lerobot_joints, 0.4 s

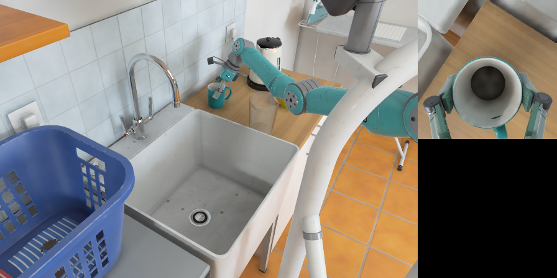R joints -14 61 37 27 -85 114, 1106 306 340, 9 49 -87, 99 -17 0, 78. Camera -142 590 1086, 77 -16 -62, -20 -98 0
{"j1.pos": -13.7, "j2.pos": 61.1, "j3.pos": 36.9, "j4.pos": 27.1, "j5.pos": -85.4, "j6.pos": 114.2, "grip.pos": 81}

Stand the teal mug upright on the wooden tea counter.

{"j1.pos": -13.7, "j2.pos": 61.2, "j3.pos": 36.8, "j4.pos": 27.1, "j5.pos": -85.5, "j6.pos": 114.2, "grip.pos": 100}
